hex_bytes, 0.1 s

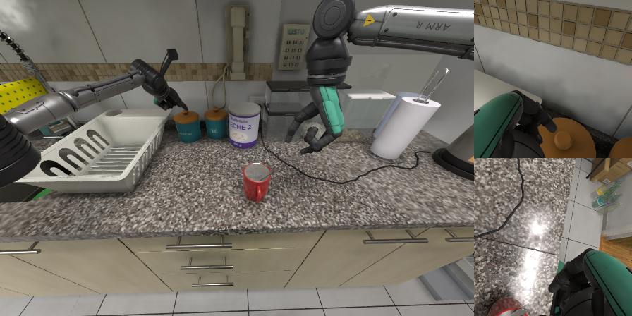R 143 209 309, -47 88 12, 80 48 -36, 18, tips 15 24 124, 15 70 125, 7 44 74, -10 40 66, -21 39 59. L -227 246 639, 43 80 42, 73 -3 -69, 22, tips 15 -22 124, 16 -73 125, 6 -44 73, -10 -40 65, -21 -39 59. Camera 1309, 0 63 78, 100 0 0

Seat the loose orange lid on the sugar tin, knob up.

800800800800800800D018008008008008008008008008008008008008008008007998BC741800800800BA67FB86D8127F87A68127FA8018238008008187FE800817
